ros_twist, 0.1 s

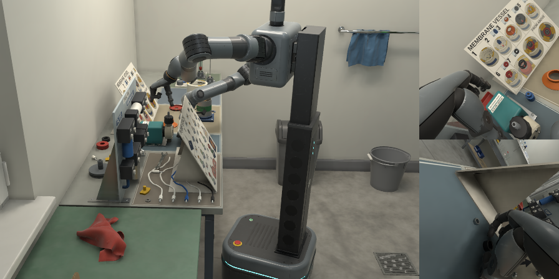R 435 166 5, 23 25 -94, -47 88 12, 17, tips 17 23 108, 26 70 109, 6 44 75, -13 40 66. L 531 200 210, 1 -1 -100, -100 0 -1, 67, tips 17 10 123, 29 -102 125, 6 -44 75, -13 -40 66. Base. Camera -446 2035 949, 34 -85 -41, -93 -37 1

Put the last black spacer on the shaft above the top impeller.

right_twist: {linear: {x: 0.000, y: 0.000, z: 0.000}, angular: {x: 0.00, y: 0.00, z: 0.00}}
right_gripper: {position: 0.010}
right_thumb: {thumb_x: 0.000, thumb_y: 0.014, thumb_z: -0.004}
right_index: {index_x: 0.000, index_y: -0.012, index_z: 0.000}
right_middle: {middle_x: 0.000, middle_y: 0.000, middle_z: 0.000}
right_ring: {ring_x: 0.000, ring_y: 0.000, ring_z: 0.000}
left_twist: {linear: {x: 0.000, y: 0.000, z: 0.000}, angular: {x: 0.00, y: 0.00, z: 0.00}}
left_gripper: {position: 0.067}
left_thumb: {thumb_x: 0.000, thumb_y: 0.000, thumb_z: 0.000}
left_index: {index_x: 0.000, index_y: 0.000, index_z: 0.000}
left_middle: {middle_x: 0.000, middle_y: 0.000, middle_z: 0.000}
left_ring: {ring_x: 0.000, ring_y: 0.000, ring_z: 0.000}
cmd_vel: {linear: {x: 0.000, y: 0.000}, angular: {z: 0.00}}
